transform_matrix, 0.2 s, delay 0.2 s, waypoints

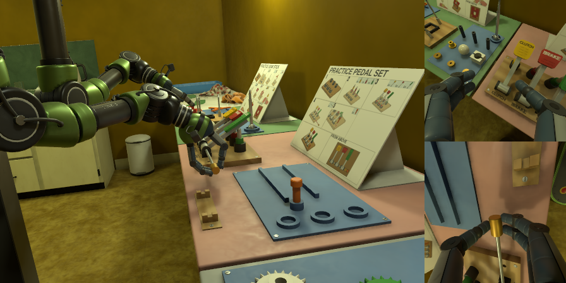R 451 175 41, 35 4 -94, -93 -14 -35, 15, tips 0 -15 144, 12 17 146, -12 17 146. L 342 548 169, 60 43 -67, 58 -81 0, 69, tips 0 44 146, 12 -42 146, -12 -43 147. Base. Camera 492 -644 325, -5 97 -25, 100 3 -8
right matrix: 0.148 -0.926 0.349 0.451 -0.989 -0.144 0.037 0.175 0.016 -0.350 -0.937 0.041; gripper: 0.015; thumb: 0.000 -0.015 0.144; index: 0.012 0.017 0.146; middle: -0.012 0.017 0.146
left matrix: 0.544 0.585 0.602 0.342 0.392 -0.811 0.434 0.548 0.742 0.000 -0.671 0.169; gripper: 0.069; thumb: 0.000 0.044 0.146; index: 0.012 -0.042 0.146; middle: -0.012 -0.043 0.147
base: 0.000 0.000 0.000

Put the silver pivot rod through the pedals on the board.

right matrix: 0.140 -0.926 0.350 0.442 -0.990 -0.140 0.025 0.223 0.026 -0.349 -0.937 0.041; gripper: 0.000; thumb: 0.000 0.006 0.133; index: 0.012 -0.003 0.138; middle: -0.012 -0.004 0.137
left matrix: 0.544 0.582 0.604 0.343 0.388 -0.813 0.434 0.547 0.744 -0.002 -0.668 0.169; gripper: 0.070; thumb: 0.000 0.043 0.146; index: 0.012 -0.043 0.147
base: 0.000 0.001 0.000
